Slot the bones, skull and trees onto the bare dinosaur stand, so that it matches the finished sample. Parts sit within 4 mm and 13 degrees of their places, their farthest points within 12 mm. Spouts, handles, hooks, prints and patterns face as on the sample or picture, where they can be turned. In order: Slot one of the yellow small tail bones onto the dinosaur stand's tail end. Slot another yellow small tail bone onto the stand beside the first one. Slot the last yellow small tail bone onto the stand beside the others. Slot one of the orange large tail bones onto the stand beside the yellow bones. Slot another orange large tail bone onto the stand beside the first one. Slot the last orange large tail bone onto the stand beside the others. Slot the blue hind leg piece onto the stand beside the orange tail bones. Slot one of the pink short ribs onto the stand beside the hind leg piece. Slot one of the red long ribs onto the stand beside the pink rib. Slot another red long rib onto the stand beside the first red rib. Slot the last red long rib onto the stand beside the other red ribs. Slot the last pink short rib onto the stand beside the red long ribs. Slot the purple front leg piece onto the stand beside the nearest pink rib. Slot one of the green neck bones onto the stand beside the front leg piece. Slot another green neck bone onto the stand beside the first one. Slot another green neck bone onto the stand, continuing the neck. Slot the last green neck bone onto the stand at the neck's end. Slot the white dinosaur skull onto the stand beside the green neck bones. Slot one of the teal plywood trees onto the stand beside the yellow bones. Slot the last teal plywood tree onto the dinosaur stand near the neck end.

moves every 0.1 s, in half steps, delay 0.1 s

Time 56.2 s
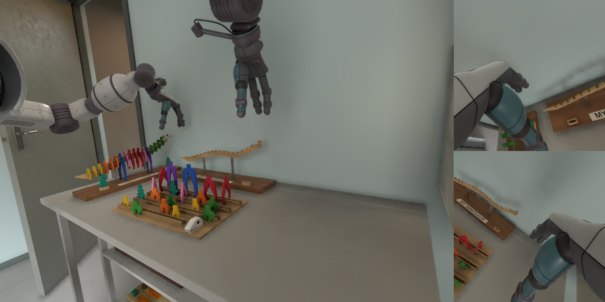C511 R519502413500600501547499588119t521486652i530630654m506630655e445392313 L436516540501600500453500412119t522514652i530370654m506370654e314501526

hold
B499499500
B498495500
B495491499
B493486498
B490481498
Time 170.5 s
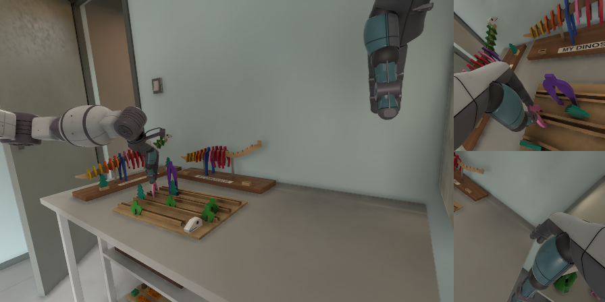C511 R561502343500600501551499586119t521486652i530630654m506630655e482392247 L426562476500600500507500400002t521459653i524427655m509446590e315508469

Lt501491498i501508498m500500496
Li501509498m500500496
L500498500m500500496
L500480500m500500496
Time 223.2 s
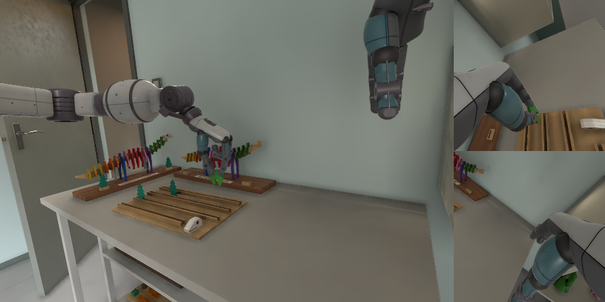C511 R561502343500600501551499586119t521486652i530630654m506630655e482392247 L493544429500600499402501519001t521458653i524428655m509445579e357490469

L535460566502462499500
L536466565502462499500e521470496
L536468565502462499500
L536468565503462498500
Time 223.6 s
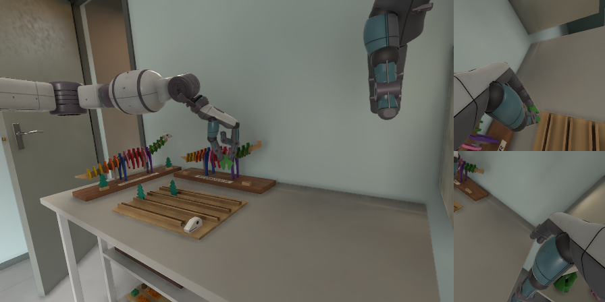C511 R561502343501600500551499586119t521486652i530630654m506630655e482392247 L501536443501600499400501490001t521458653i524428655m509445579e361484469

L535472563503462498500
L535474563503462498500e531478490
L536476565502462499500e535476487
L536478565502462499500e540478484
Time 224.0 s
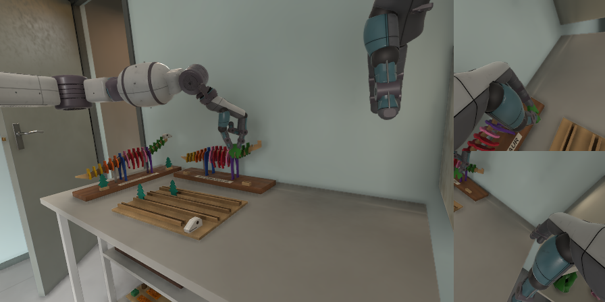C511 R561502343501600500551499586119t521486652i530630654m506630655e482392247 L508530457502600500407502463001t521458653i524428655m509445579e368479467

L536478565503462498500e543482482
L536480565503462498500e547482480
L535484563504462500500
L535486563504462500500
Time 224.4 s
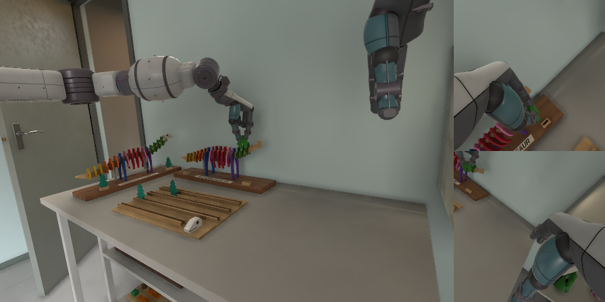C511 R561502343501600500551499586119t521486652i530630654m506630655e482391247 L516525471503600501421502438001t521458653i524428655m509445579e377475463

L535486563503462498500
L534492561504464500500e558488465
L532496553503468501500e559486462
L523506540503476501500
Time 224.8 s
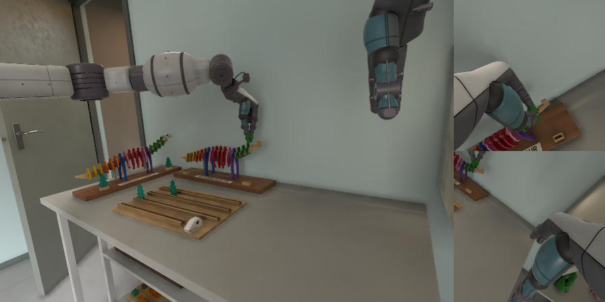C511 R561501343501600500551499586119t521486652i530630654m506630655e482392247 L524522484502600502441503420001t521458653i524428655m509445579e389473456

L513516525504486500500
L505516511
hold
hold
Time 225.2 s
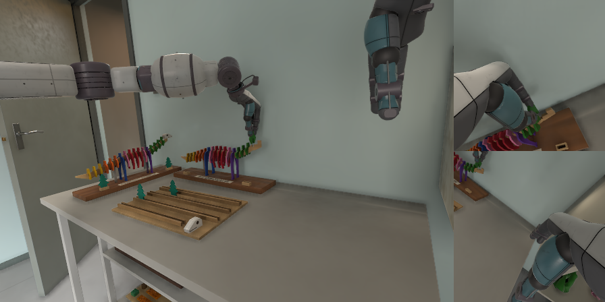C511 R561502343500600500551499586119t521486652i530630654m506630655e482391247 L527525488502600504448504415001t521458653i524428655m509445579e395473452

hold
hold
L500502500
L500504500
